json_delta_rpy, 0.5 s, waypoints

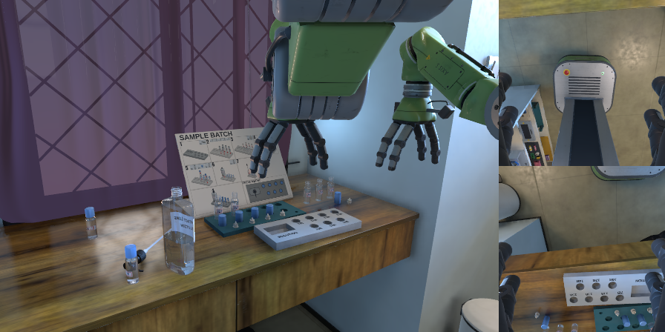R 352 -285 1021, 0 -1 -100, 0 100 -1, 126, tips 18 -74 147, 18 74 147, -18 74 147, -18 -74 147. L 384 32 1033, 0 -1 -100, 0 -100 1, 126, tips 18 74 147, 18 -74 147, -18 -74 147, -18 74 147. Base. Camera -183 410 1206, 86 -43 -25, -45 -89 1

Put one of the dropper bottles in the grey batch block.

{"right": {"position": {"x": 4.3, "y": -5.8, "z": -3.2}, "rotation": {"roll": 0.3, "pitch": 0.2, "yaw": 0.0}}, "left": {"position": {"x": 4.3, "y": -5.8, "z": -1.5}, "rotation": {"roll": 0.3, "pitch": 0.3, "yaw": -0.1}}, "base": {"forward": 83.4, "left": -99.5, "turn_left": 1.0}}
